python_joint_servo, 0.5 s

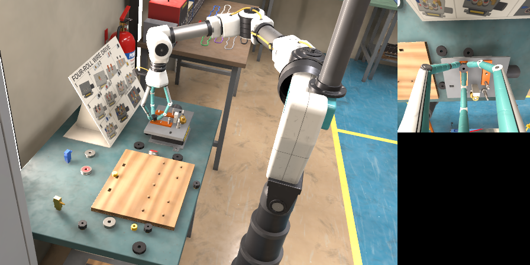R joints 91 60 -102 94 -91 78 -30, 516 -304 98, 0 0 -100, -44 -90 -1, 19, tips 0 -16 199, 13 8 199, -14 8 199. Torso joints 428. Camera 86 879 918, 17 -80 -57, -95 -29 12
arm.servo_j([1.593, 1.051, -1.783, 1.638, -1.584, 1.364, -0.522])
arm.gripper.move(0.019)
arm.move_thumb(0.000, -0.016, 0.199)
arm.move_index(0.013, 0.008, 0.199)
arm.move_middle(-0.014, 0.008, 0.199)
torso.move(0.428)

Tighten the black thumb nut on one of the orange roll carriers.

arm.servo_j([1.569, 1.049, -1.765, 1.637, -1.601, 1.362, 0.670])
arm.gripper.move(0.004)
arm.move_thumb(0.000, -0.001, 0.194)
arm.move_index(-0.007, -0.004, 0.191)
arm.move_middle(0.007, -0.005, 0.191)
torso.move(0.432)
